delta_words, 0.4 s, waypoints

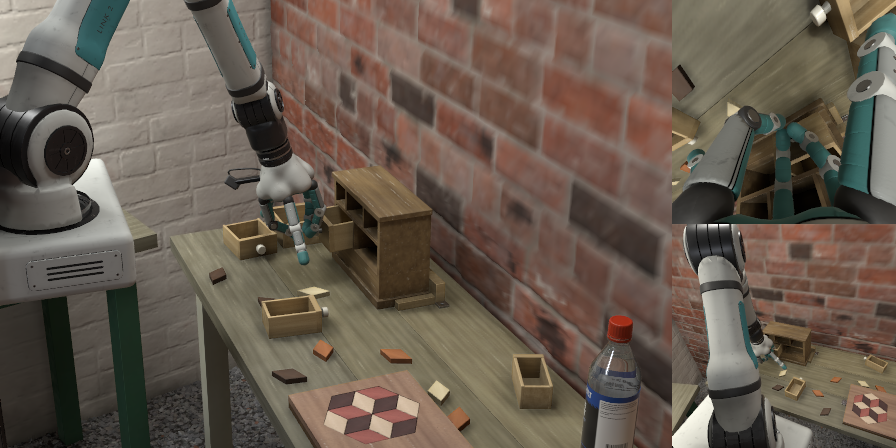R -60 761 1719, 28 95 10, 89 -30 34, 5, tips 0 -11 144, 109 -36 133, 8 8 144, -7 7 144, -108 -35 134. Base. Camera 1579, 0 40 92, 100 0 0

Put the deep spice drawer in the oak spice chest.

R right 27 up 1 away 10 tipright 1 open 8t500496503i503499497m500504502r498504502l495498496
